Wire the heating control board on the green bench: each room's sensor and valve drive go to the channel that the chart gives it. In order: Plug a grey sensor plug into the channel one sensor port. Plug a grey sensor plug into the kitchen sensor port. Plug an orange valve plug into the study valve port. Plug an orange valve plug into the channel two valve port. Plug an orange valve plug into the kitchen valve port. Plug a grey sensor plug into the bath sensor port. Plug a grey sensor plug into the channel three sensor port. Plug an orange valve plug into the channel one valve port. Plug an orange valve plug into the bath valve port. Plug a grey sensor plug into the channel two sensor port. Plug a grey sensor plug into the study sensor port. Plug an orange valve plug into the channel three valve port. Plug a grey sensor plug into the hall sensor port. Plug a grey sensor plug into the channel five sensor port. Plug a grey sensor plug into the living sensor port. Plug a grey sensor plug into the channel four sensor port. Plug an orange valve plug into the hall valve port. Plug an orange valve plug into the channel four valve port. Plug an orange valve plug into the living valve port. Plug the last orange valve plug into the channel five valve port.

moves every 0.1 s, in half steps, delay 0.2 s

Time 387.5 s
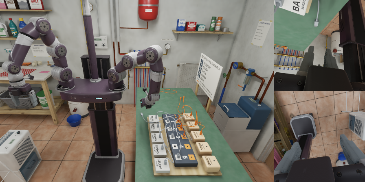C529 R338631435500600500400500500094e363526477 L513673495477571566404494472027e522558459

L497588514521502499500
L495572510
L495540508
L498514504
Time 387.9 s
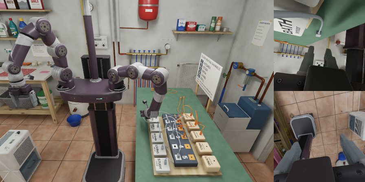C529 R338631434500600500400500500094e363526477 L513692499476557579404499472027e532589450

hold
hold
hold
hold
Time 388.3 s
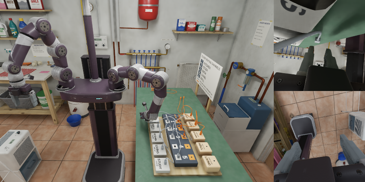C529 R338631435500600500400500500094e363526477 L513696500477558579404500472027e533594450

hold
L500498500
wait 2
L498500501
hold
L496502512
L494508535502502499500
L490514549
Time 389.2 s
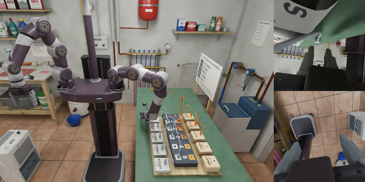C529 R338631435500600500400500500094e363526477 L513696500477558579404500473027e533594450

L492516548500504500500
L494518535
L493518523
L496518512
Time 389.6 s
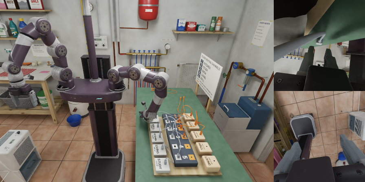C529 R338631435500600500400500500094e363526477 L512698507478557579404500473027e536598456

L497516507
L498510504499500498493
hold
L498500501
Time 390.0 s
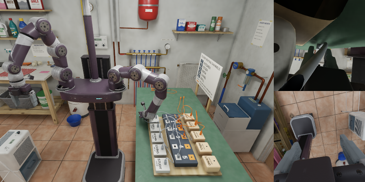C529 R338631435500600500400500500094e363526477 L511703511479557579403500475027e537603459

hold
L498500501500500500480
hold
hold
